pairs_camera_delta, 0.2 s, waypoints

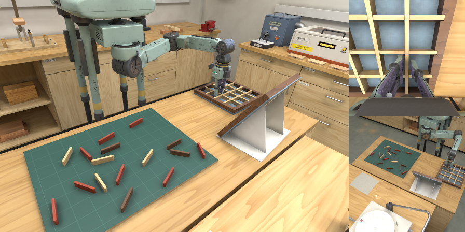R 239 -131 1157, -4 84 55, -77 32 -55, 15. Base. Camera 548, 4 -84 -55

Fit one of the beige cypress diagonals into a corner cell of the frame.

position x=+0 y=-1 z=+0 rotation rx=+0.0 ry=+0.0 rz=+0.1 grip=+7 | base forward=+0 left=+0 turn_left=+0.0
